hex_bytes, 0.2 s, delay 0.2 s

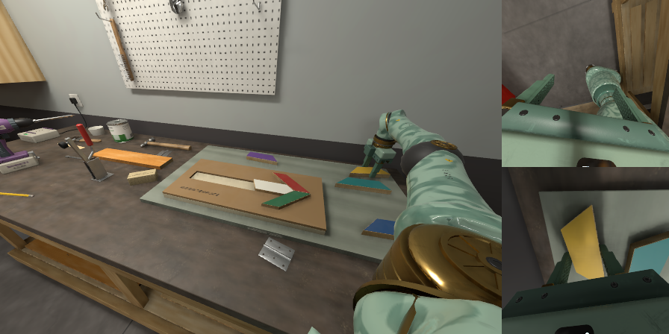R 499 377 597, 2 99 10, -7 10 -99, 53. L -421 202 -105, 0 100 0, 73 0 68, 110. Base. Head -43 31. Camera 416, 0 52 85, 100 0 0

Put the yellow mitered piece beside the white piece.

7918207C18008008009BF800800800800800800000800800800800800
